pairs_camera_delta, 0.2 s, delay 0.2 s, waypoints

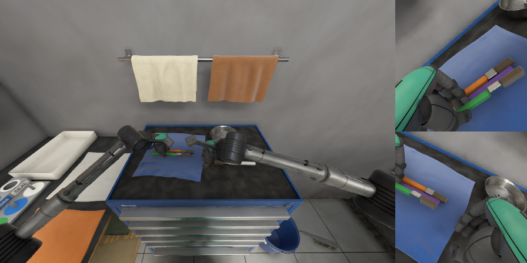R 28 119 515, -26 75 60, 6 -61 79, 21, tips 14 29 124, 21 65 125, 4 65 125, -13 65 122, -27 68 109. L -142 94 585, 8 74 67, -16 67 -72, 7, tips 15 -35 125, 21 -56 126, 4 -57 124, -13 -56 121, -27 -52 109. Base. Head 0 36. Camera 580, 0 -79 -61

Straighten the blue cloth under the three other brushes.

R: position x=+0 y=+0 z=+0 rotation rx=-0.1 ry=+0.0 rz=-0.1 grip=+1 thumb thumb_x=+0 thumb_y=+0 thumb_z=+0 index index_x=+0 index_y=+0 index_z=+0 middle middle_x=+0 middle_y=+0 middle_z=+0 ring ring_x=+0 ring_y=+0 ring_z=+0 little little_x=-1 little_y=+0 little_z=+0 | L: position x=+0 y=+6 z=+7 rotation rx=-0.3 ry=-0.3 rz=+0.0 grip=-7 thumb thumb_x=+0 thumb_y=-11 thumb_z=-4 index index_x=+0 index_y=+7 index_z=-3 middle middle_x=+0 middle_y=+1 middle_z=-1 ring ring_x=+0 ring_y=+2 ring_z=-1 little little_x=+0 little_y=+0 little_z=+0 | base forward=-1 left=+0 turn_left=+0.0 | head pan=-0.1 tilt=+0.0
